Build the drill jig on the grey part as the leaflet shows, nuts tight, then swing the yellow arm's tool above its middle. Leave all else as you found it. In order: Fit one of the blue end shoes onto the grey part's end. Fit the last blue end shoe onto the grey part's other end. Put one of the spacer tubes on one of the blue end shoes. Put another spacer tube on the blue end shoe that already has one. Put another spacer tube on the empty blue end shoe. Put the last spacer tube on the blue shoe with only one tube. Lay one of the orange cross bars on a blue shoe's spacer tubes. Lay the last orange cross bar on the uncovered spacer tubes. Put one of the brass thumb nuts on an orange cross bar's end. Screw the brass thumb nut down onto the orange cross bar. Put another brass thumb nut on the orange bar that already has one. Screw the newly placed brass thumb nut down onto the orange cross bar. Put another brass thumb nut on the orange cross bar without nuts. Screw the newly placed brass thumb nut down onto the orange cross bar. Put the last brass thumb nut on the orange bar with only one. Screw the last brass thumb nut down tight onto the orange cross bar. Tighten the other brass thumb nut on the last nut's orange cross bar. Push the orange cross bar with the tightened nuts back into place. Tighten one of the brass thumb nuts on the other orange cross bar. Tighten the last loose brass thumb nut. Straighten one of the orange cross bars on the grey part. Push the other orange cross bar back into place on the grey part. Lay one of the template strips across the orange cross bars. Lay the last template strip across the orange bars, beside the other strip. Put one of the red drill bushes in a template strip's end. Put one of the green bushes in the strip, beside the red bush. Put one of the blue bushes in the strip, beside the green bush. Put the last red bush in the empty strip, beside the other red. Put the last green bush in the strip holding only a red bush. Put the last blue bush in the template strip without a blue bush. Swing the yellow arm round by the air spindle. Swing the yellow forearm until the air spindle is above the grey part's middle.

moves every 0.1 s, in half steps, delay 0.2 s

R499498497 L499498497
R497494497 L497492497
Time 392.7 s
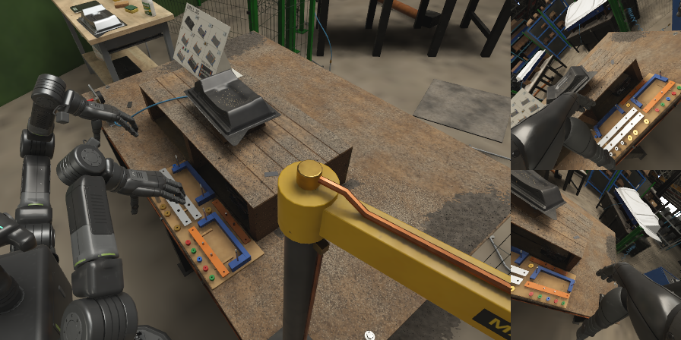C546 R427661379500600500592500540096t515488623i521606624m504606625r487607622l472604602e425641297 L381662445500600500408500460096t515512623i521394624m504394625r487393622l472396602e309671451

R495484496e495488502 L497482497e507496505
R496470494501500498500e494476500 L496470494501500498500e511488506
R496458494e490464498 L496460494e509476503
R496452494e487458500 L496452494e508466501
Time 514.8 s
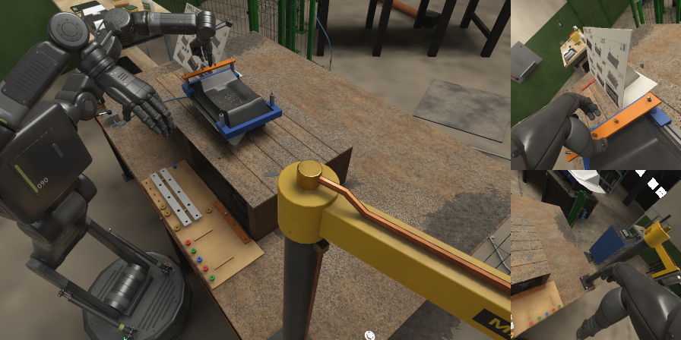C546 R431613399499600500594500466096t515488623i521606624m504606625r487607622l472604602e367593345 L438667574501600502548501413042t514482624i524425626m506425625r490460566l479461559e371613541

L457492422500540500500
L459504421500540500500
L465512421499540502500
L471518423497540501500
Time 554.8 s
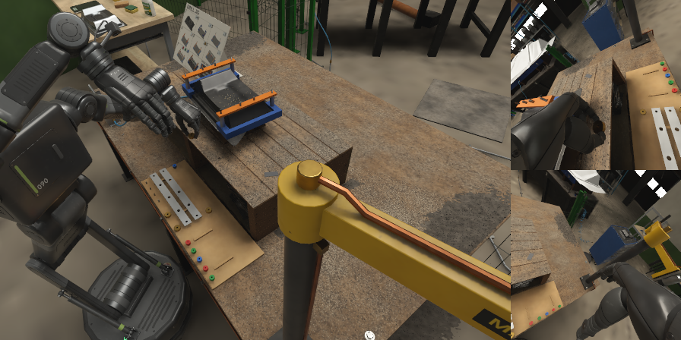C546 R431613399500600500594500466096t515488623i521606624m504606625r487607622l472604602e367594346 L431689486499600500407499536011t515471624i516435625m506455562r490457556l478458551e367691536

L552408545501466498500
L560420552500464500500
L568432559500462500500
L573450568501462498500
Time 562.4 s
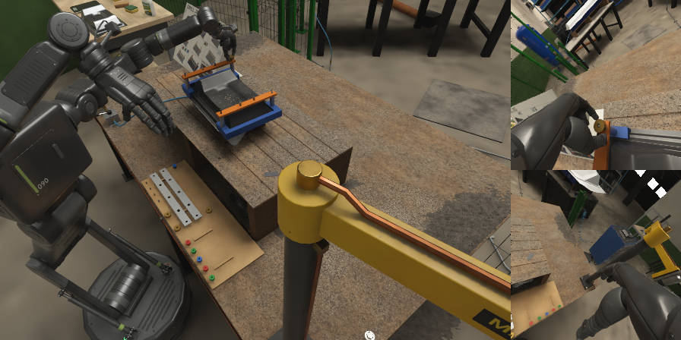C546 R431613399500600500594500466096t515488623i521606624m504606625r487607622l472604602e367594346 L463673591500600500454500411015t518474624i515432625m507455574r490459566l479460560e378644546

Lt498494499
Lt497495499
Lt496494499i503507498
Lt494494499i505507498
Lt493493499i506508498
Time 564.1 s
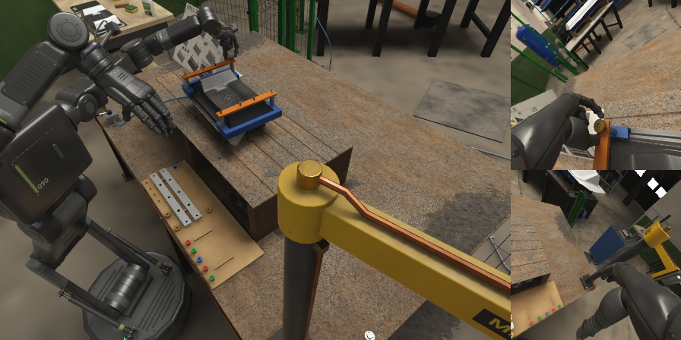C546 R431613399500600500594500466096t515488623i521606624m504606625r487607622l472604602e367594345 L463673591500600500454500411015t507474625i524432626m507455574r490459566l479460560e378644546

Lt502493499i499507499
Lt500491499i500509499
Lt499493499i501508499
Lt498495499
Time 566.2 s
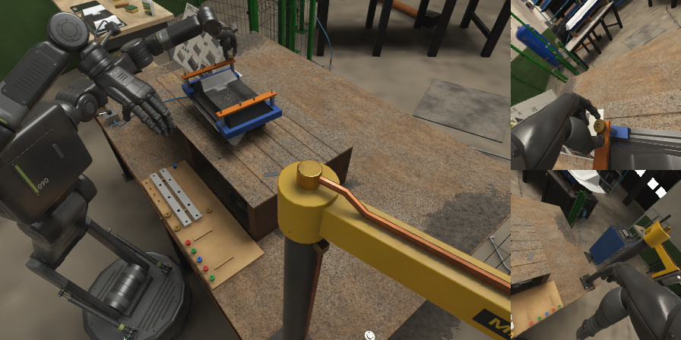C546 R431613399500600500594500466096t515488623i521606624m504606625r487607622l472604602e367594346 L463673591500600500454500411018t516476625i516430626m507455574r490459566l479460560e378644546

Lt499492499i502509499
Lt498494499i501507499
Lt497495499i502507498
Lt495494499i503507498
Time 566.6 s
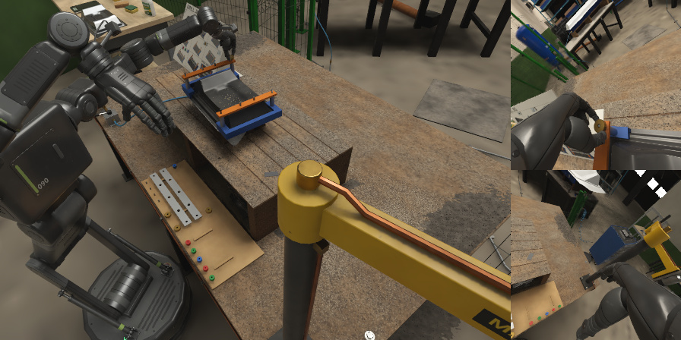C546 R431613399500600500594500466096t515488623i521606624m504606625r487607622l472604602e367594346 L463673591500600500454500411011t517471624i516435625m507455574r490459566l479460560e378644546

Lt494493499i505508498
Lt494492499i506508498
Lt494491499i506509498
Lt495491499i504510498
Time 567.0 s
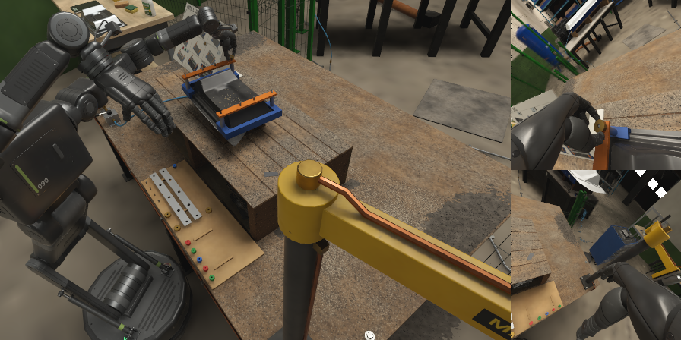C546 R431613399500600500594500466096t515488623i521606624m504606625r487607622l472604602e367594345 L463673591500600500454500411010t511470625i521435625m507455574r490459566l479460560e378643546

Lt496491499i502510498
Lt495498500i503504500
Lt495501500i503501500
Lt495503500i504499500
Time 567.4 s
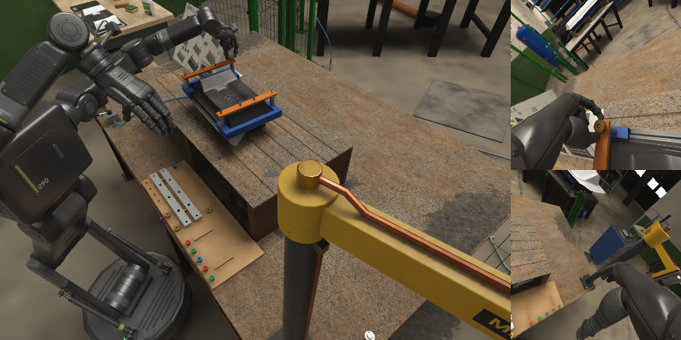C546 R431613399499600500594500466096t515488623i521606624m504606625r487607622l472604602e367594345 L463673591500600500454500411003t503465625i529439625m507455574r490459566l479460560e378643546

Lt498504500i501497500
Lt505507500i495494500
Lt513508500i488493500
Lt517507500i485494500
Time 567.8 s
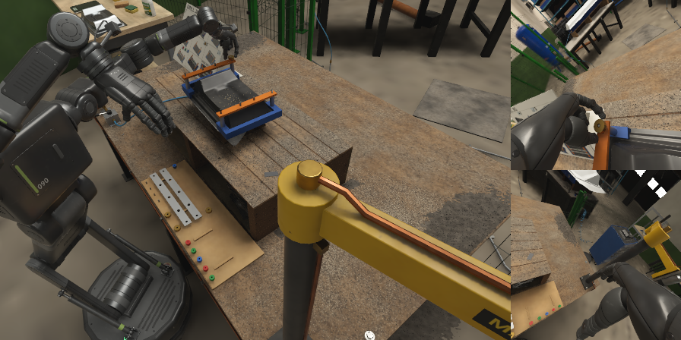C546 R431613399500600500594500466096t515488623i521606624m504606625r487607622l472604602e367594345 L463673591500600500454500411010t500470625i530436626m507455574r490459566l479460560e378644546

Lt513502500i489498500
Lt506497499i495503499
Lt502492499i500508499
Lt500491499i501509499
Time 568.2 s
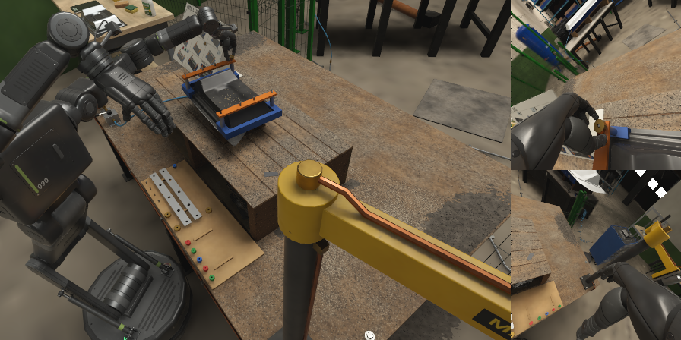C546 R431613399500600500594500466096t515488623i521606624m504606625r487607622l472604602e367594346 L463673591500600500454500411017t517475625i515431625m507455574r490459566l479460560e378644546

Lt498494499i501508499
Lt497495499
Lt496495499i503507498
Lt495494499i505507498
Lt493493499i506508498
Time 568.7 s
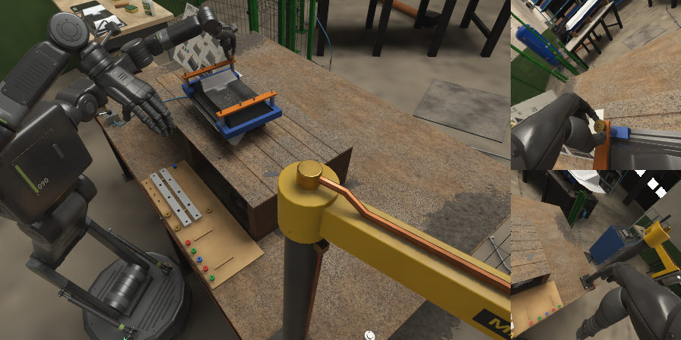C546 R431613399499600500594500466096t515488623i521606624m504606625r487607622l472604602e367594345 L463673591500600500454500411011t516471625i515435626m507455574r490459566l479460560e378643546

Lt493492499i506509498
Lt494491499i505510498
Lt496491499i503510498
Lt498491499i501510498
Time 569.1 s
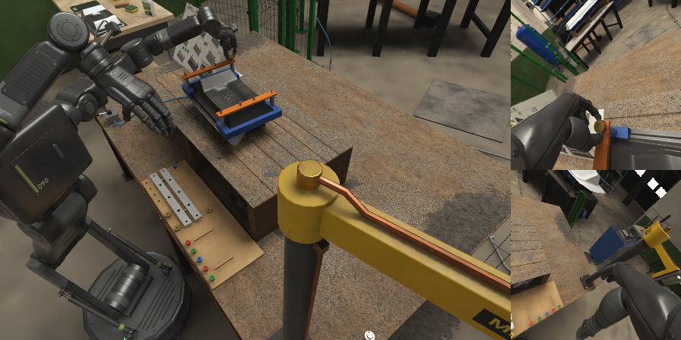C546 R431613399500600500594500466096t515488623i521606624m504606625r487607622l472604602e367594345 L463673591500600500454500411008t508469625i524436625m507455574r490459566l479460560e378643546

Lt496499500i503502500
Lt495503500i504499500
Lt496504500i503498500
Lt501506500i498495500
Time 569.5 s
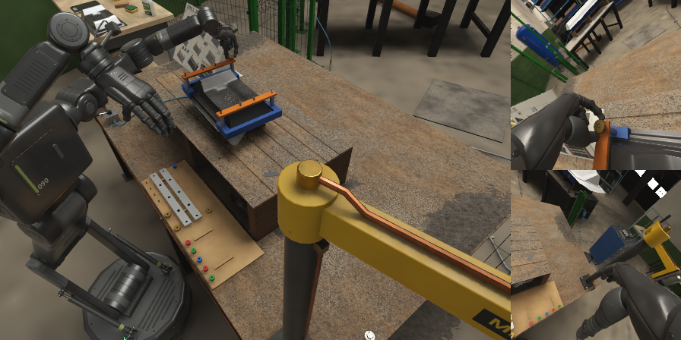C546 R431613399499600500594500466096t515488623i521606624m504606625r487607622l472604602e367594345 L463673591500600500454500411003t502465625i530439626m507455574r490459566l479460560e378643546

Lt509508500i490493500
Lt516508500i485493500
Lt515505500i487496500
L497498497t509499499i493501499
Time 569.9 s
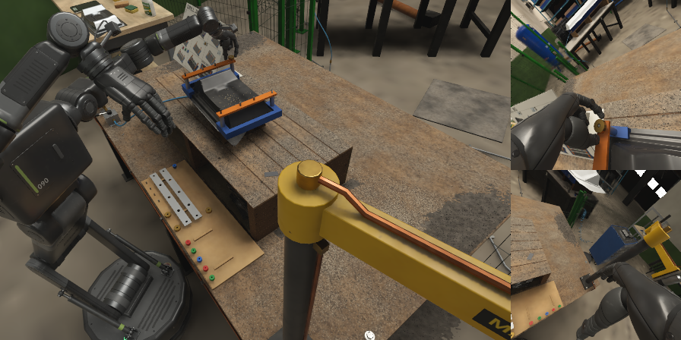C546 R431613399500600500594500466096t515488623i521606624m504606625r487607622l472604602e367594345 L463673591500600500454500411014t506473625i525433626m507455574r490459566l479460560e378644546

Lt503494499i498506499
Lt501491499i501509499
Lt499492499i501508499
Lt498495499i501507499
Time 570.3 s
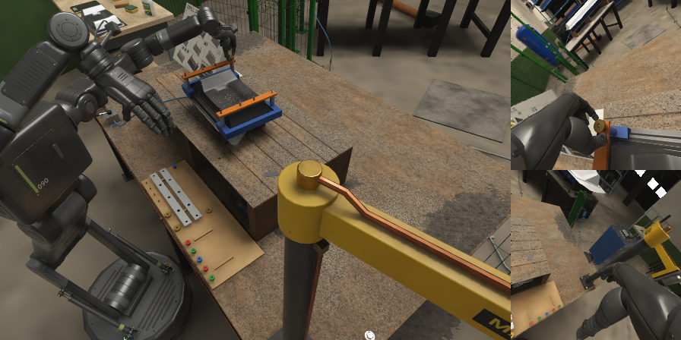C546 R431613399500600500594500466096t515488623i521606624m504606625r487607622l472604602e367594346 L463673591500600500454500411013t517472624i515433625m507455574r490459566l479460560e378644546

Lt497495499i502507498
Lt495494499i504507498
Lt494493499i506508498
Lt493492499i506509498
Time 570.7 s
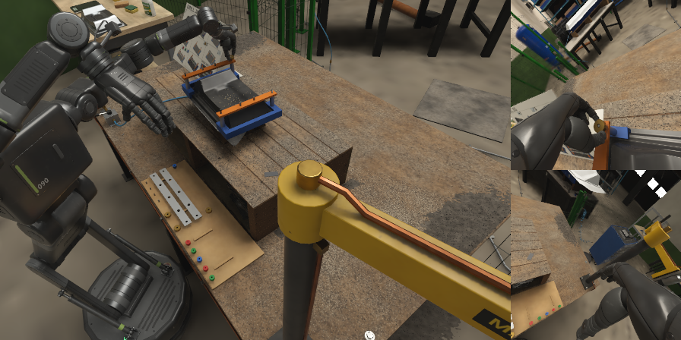C546 R431613399499600500594500466096t515488623i521606624m504606625r487607622l472604602e367594345 L463673591500600500454500411011t515471624i517434625m507455574r490459566l479460560e378644546

Lt494491499i505510498
Lt495491499i504510498
Lt497491499i502510498
Lt496498500i503504500
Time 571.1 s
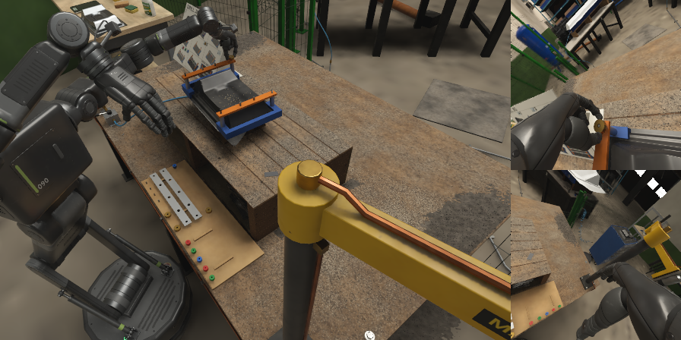C546 R431613399500600500594500466096t515488623i521606624m504606625r487607622l472604602e367594345 L463673591500600500454500411006t505467625i527437625m507455574r490459566l479460560e378644546

Lt495501500i503500500
Lt495503500i504498500
Lt499505500i500496500
Lt507508500i494493500
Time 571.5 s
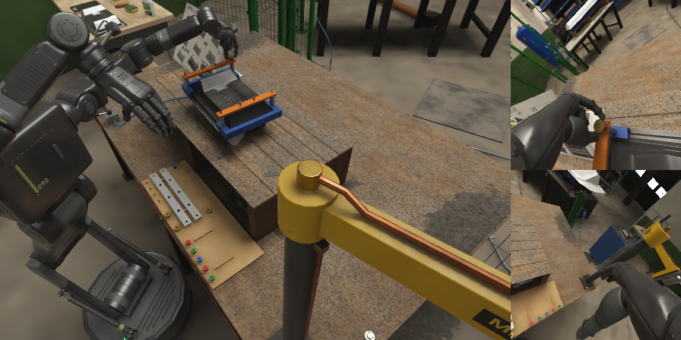C546 R431613399500600500594500466096t515488623i521606624m504606625r487607622l472604602e367594345 L463673590500600500454500411005t499467625i531439625m507455574r490459566l479460560e378644546

Lt514508500i486493500
Lt516506500i485495500
Lt511501500i490500500
Lt505496499i496505499
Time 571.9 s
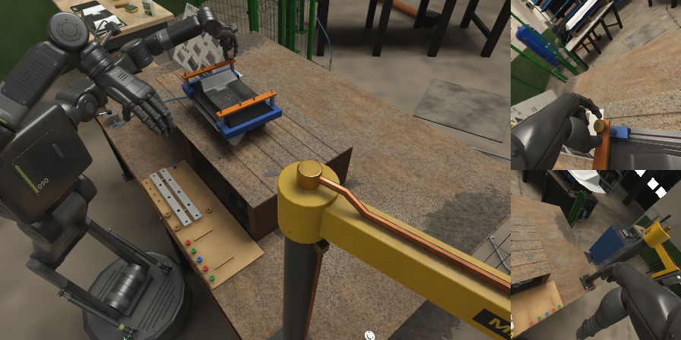C546 R431613399500600500594500466096t515488623i521606624m504606625r487607622l472604602e367594345 L463673590500600500454500411017t512475625i519430626m507455574r490459566l479460560e378644546

Lt501492499i500508499
Lt500491499i501509499
Lt498494499
Lt497495499i502507498
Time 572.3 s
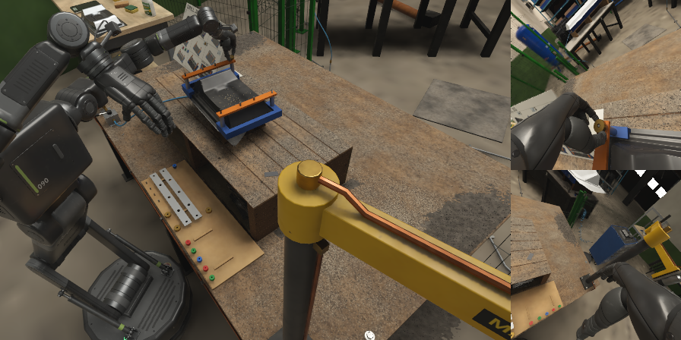C546 R431613399500600500594500466096t515488623i521606624m504606625r487607622l472604602e367594346 L463673591500600500454500411011t517471625i515434626m507455574r490459566l479460560e378644546

Lt496495499i504507498
Lt494494499i505508498
Lt494493499i506508498
Lt494492499i506509498
Lt495491499i505510498
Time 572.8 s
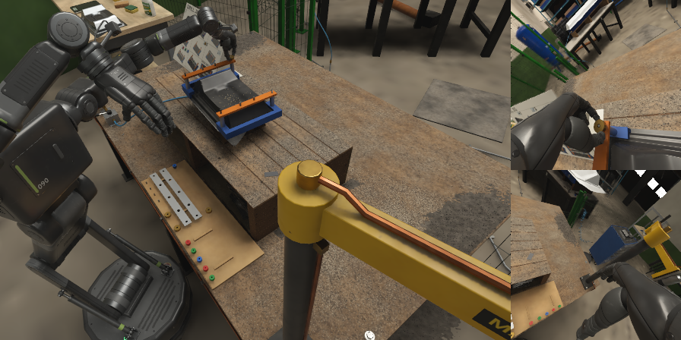C546 R431613399499600500594500466096t515488623i521606624m504606625r487607622l472604602e367594345 L463673591500600500454500411010t512470625i520435626m507455574r490459566l479460560e378644546

Lt496491499i503510498
Lt498491499i501510498
Lt496500500i503502500
Lt495503500i504498500
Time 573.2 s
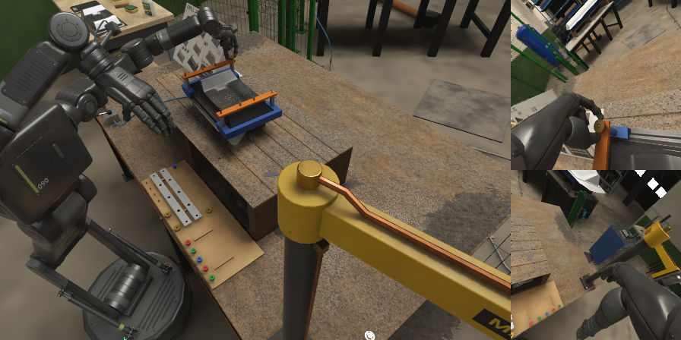C546 R431613399500600500594500466096t515488623i521606624m504606625r487607622l472604602e367594345 L463673591500600500454500411004t504466625i528439625m507455574r490459566l479460560e378644546

Lt497505500i502497500
Lt502507500i496494500
Lt511508500i489492500
Lt516507500i484494500
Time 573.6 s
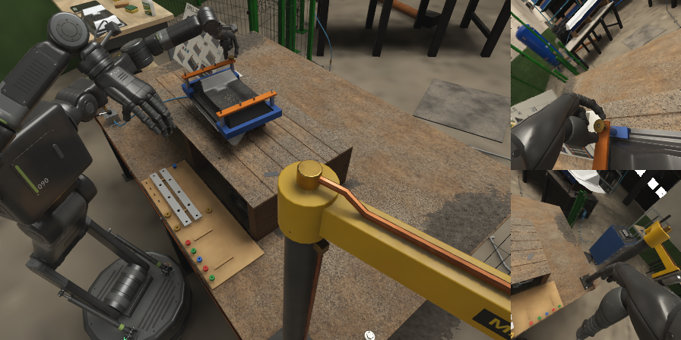C546 R431613399500600500594500466096t515488623i521606624m504606625r487607622l472604602e367594345 L463673590500600500454500411007t499469625i532437625m507455574r490459566l479460560e378644546

Lt514503500i488498500
Lt508498500i494503500
Lt503493499i499507499
Lt501491499i501509499
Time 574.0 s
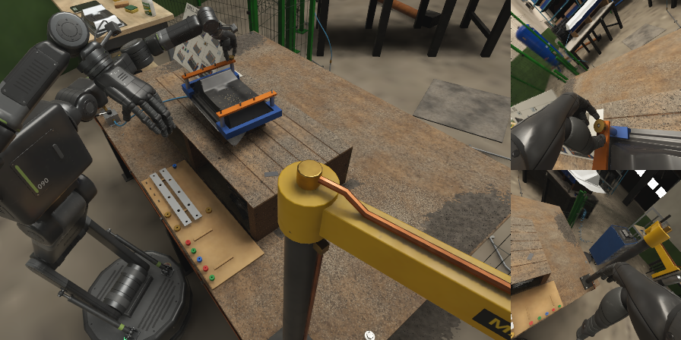C546 R431613399500600500594500466096t515488623i521606624m504606625r487607622l472604602e367594346 L463673590500600500454500411018t516475625i515431626m507455574r490459566l479460560e378644546

Lt498493499
Lt497495499
Lt496494499i502507498
Lt495494499i504508498
Lt494493499i506508498
